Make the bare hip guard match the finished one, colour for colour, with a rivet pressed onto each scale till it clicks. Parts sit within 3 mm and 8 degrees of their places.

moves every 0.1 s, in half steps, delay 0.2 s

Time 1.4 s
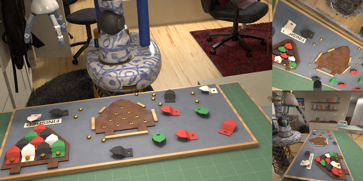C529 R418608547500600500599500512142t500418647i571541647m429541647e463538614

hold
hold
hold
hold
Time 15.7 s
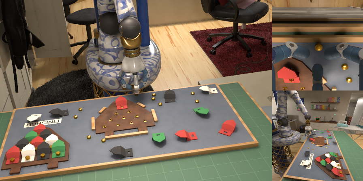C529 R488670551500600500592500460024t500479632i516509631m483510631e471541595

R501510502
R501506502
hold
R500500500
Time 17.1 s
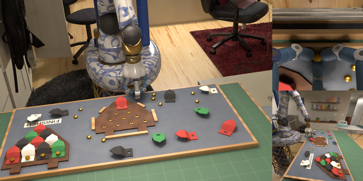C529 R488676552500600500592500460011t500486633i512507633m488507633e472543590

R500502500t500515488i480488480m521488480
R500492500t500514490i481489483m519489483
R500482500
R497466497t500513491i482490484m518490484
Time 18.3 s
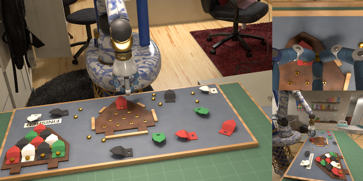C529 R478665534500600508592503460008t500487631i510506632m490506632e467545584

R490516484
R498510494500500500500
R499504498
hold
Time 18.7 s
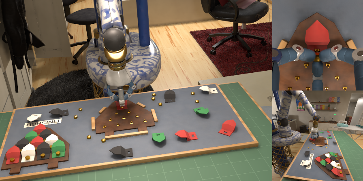C529 R475668528499599510592505461008t500487631i510506632m490506632e466548578

R500498500498500501500
Rt500510493i485492488m515491487
R501502502
R501512502
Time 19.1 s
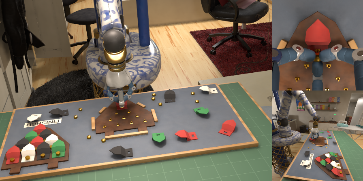C529 R475668528499599510592505461008t500487631i510506632m490506632e467548578

R501522502
R501520502
R501512502
R500508500
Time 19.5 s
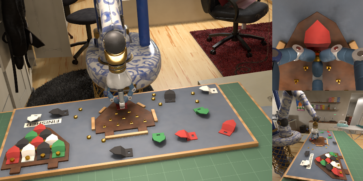C529 R475671528499599510592505461008t500487631i510506632m490506632e467549576

R499508498
hold
R500508500t500511493i484491487
Rt500511492m516491486
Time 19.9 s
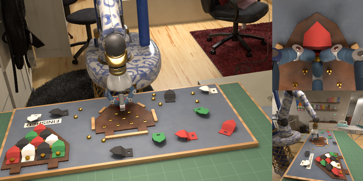C529 R475672528499599510592505461008t500487631i511506631m490506631e467549575

hold
Rt500508494i488493490m512493490
R500500500t500503498i496498497m505497497
R501500497t500499500i501500500m499500500
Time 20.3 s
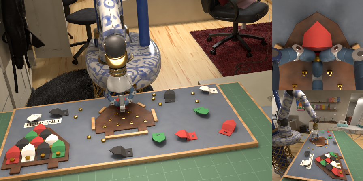C529 R475673528499599510592505461008t500487631i510506632m489506632e467550575

R501498496i501501500m499501500
R501496496t500498500i502501500m498501500
R499490498497500499500t500498500i502501500m498502500
R500484500494500500500t500497500i502501500m497502500
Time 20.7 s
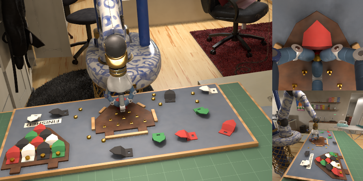C529 R475673528499599510592505461011t500485632i512507632m489506632e467550575

R499484504487500498500t500498500i502502500
R498490507482500498500i502502500
R498494505t500499501m499501501
Rm499501501
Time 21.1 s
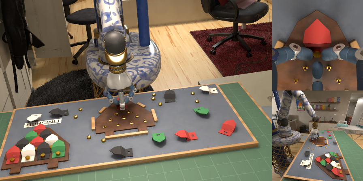C529 R475670528500600503592501460017t500483632i514508632m486508632e466547580

Ri501500501
hold
Rt500503500i498499501m502499500
R500502500t500506500i496498500m504498500
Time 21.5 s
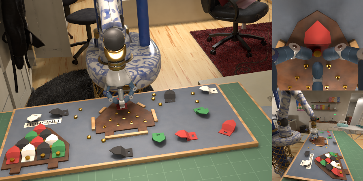C529 R475670528500600500592500460020t500482633i516509633m485509633e466546581

Ri495497500
Rt500505500i495497500m504497500
R500502500t500505500i495497500m504497500
R500508500t500505500i495497500m504497500
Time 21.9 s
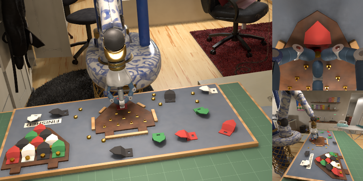C529 R475670528500600500592500460009t500488633i511506633m489507633e466546581

R500516500t500505500i495497500m505498500
R500520500t500505500i495497500m505498500
R500522500t500502500i498499500m503499500
R500522500t500507495i489493491m511494492
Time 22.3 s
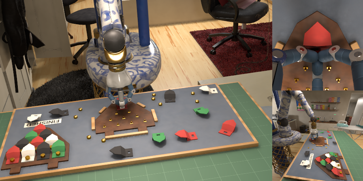C529 R475672528500600500592500460000t500493632i507504633m492504633e466547580

R500520500t500515488i480488481m520489482
R500508500t500520483i475485472m525486473
R498494501t500518486i476486475m523486476
R500484500
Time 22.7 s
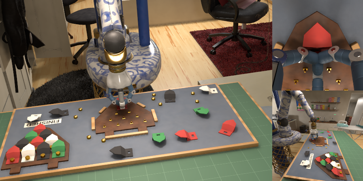C529 R475672528500600500592500461000t500495630i506504631m494504630e466547580

R499474498i476486474m523486475
R500460494t500518485
R501452491
R501456491
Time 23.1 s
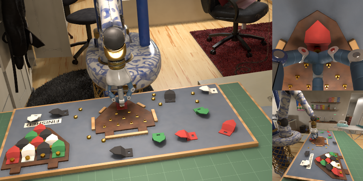C529 R475667528500600500592500460000t500495631i505504631m494504631e466546583

R502470493t500518484i476485473m524486474
R501486496500500500500
Rt500515487i479487478m521488479
Rt500511491i483490484m516491485
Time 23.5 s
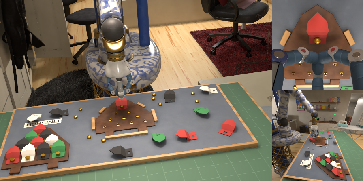C529 R475660526500600500592500460000t500495631i505504631m494504631e466544587

Rt500507494i488493490m512494490
Rt500504496i491495493m509496493
Rt500495504i499500502m501501502
Rt500475516i522514517m478514517
Rt500445519i545528519m451529519
Rt500434510i559535510m446531512
Rt500452500i546526499m456525500
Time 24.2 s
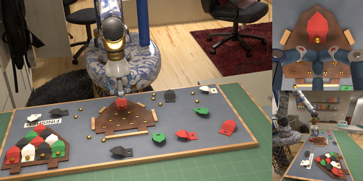C529 R475660526500600500592500461024t500479643i516510643m484511643e466544587

Rt500474495i526514494m474514494
hold
Rm495502498
Rt500505500i499499500m501499500
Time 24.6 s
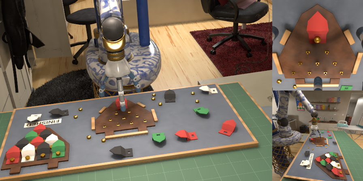C529 R475660526500600500592500461141t500421648i568540648m433540649e466544587

R501498497500498500500t500512500i493495500m507496500
R504498494500496500500t500513500i490493500m511494500
R509500489500492500500t500510499i491494499m508495499
R513500483502490499500t500507500i491495499m508495499
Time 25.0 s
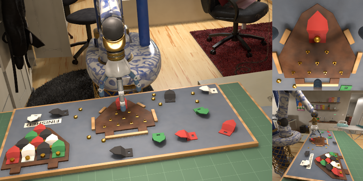C529 R475660526500600500592500461135t500426647i566538647m434539648e466544586

R517500475502486499500t500505500i490494500m509495500
R521500469502482499500t500504500i489494500m510494500
R525500462502478499500t500505500i489494500m510494500
R527498457502476499500t500506500i490494500m510494500
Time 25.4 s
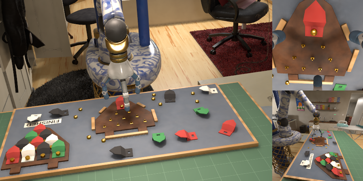C529 R479660521500600502596500471107t500436647i552530647m447531647e467546582

R533500453502472499500t500508500i490494500m510494500
R536500450502470499500t500508500i490494500m510494500
R537502447502470499500t500508500i491495500m510494500
R536502445503470497500t500508500i496497500m504497500
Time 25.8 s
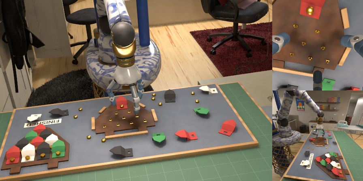C529 R485660513500600504599500488086t500444647i541524647m457525647e468549575

R534502446503468497500t500509500i497498500m505497500
R534502446501468497500t500511500
R537504447501470497500t500508499i487493497m513493497
R538506449501470497500t500501500i499500500m501500500
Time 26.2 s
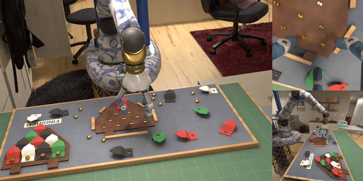C529 R493661500500600507599499514066t500456647i535520647m465520647e470559563

R536508450501470497500t500503500i498499500m501499500
R534508450501472497500t500501500i505503501m495503501
R529510456501474497500
R526512464501478497500
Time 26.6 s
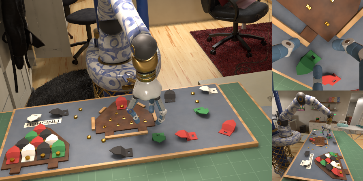C529 R501662489500600509594497535058t500461646i531518646m469518646e473569553

R518512473501484497500
R512512479501488497500
R508512487499492498500
R506510494
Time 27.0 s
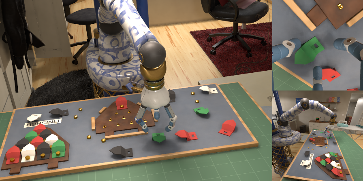C529 R505665483500599511588495547061t500461646i533519646m467519647e476578548

hold
hold
hold
R497514499500494500500t500504500i496498500m504498500
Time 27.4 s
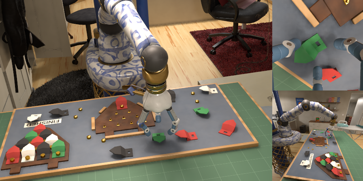C529 R506666482500599511588495548061t500461646i533519646m467519647e476579547

R495526498500490500500
R497524497500492500500t500504500i496498500m504498500
R497514499t500504500i496498500m504497500
R500506500t500504500m503498500
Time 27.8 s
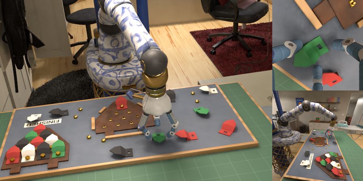C529 R505670482500599511585494552054t500465646i530517646m470518647e476581546

Rt500508498i490494497m510494497
Rt500517494i479487491m522487490
Rt500520492i476486488m525485487
R500498500t500514495i489493495m515486493
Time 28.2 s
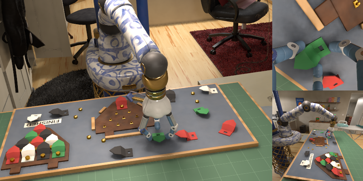C529 R505671482500599511585495552038t500469646i519511643m477517645e476581546

R500490500t500511497i502501502m504485497
R499478503500502500500t500508498i510506506m495485500
R494464506498514501500t500506499i511507506m494488501
R488456515499530503500t500505499i509505504m496491500
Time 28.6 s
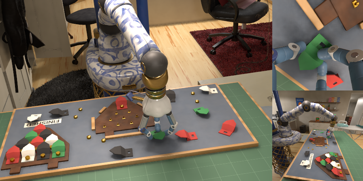C529 R505669482500599511585495552030t500469646i511506640m481518645e476580546

R477460525498556505500t500504499i507504503m500494499
R469472534498576505500t500503499i505503502m502496499
R465482539498588505500i504502501m502497499
R464488542498592505500t500502500i503502501m502498499
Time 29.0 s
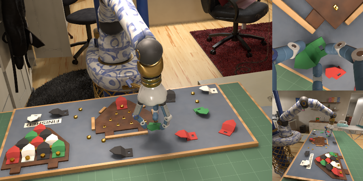C529 R502662485500600508597498525041t500469646i520512645m473515647e475573551

R464492542498592505500i503502501
R464492542497592503500
R463494540497592503500t500502499
R461496541499592503500
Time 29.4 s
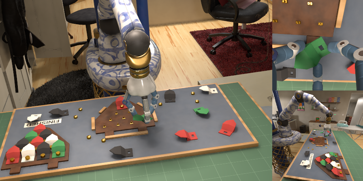C529 R494659494502600505592500460044t500468647i524514646m473516647e473562560

R461498541498592501500i501500500m501498500
R464498542498592501500t500501500
R464500542499592498500t500502500i499500500m503497500
R463502540499592498500t500503500i498499500m504497499
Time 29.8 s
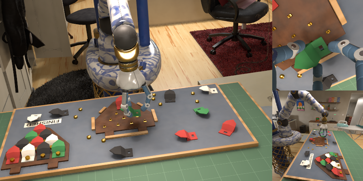C529 R485659504503600500538499408045t500468646i525514646m473516647e474552572

R461502541499592496500i499499500
R464504542499592496500t500502499m502497499
R462506543499592496500i501500500m501497499
R463510540501590496500i501501500
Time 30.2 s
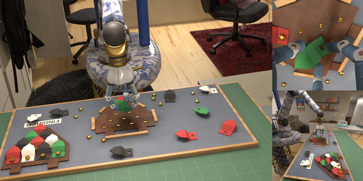C529 R477659512504600496472497404044t500468647i524513646m474516647e473548579

R468514536500580494500m501498499
R474518528501564496500i501501500
R484522516501538497500t500501500
R494524506500514500500t500502500i499500500m502497499
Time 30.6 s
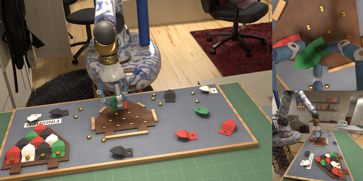C529 R471662519505600493424499435045t500468646i525514646m473516647e473545584

R499516503t500503499i498499499m504497499
Rt500504499
Rt500503499m503497499
Ri501500500m502497499
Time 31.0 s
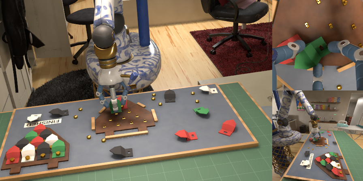C529 R470666520504600493420499440044t500468646i524514646m474516647e473546583

Rt500502500m501497500
hold
R500502500500502500500
R499506503502504499500
R497510503503504501500t500501499i501501501m502498499
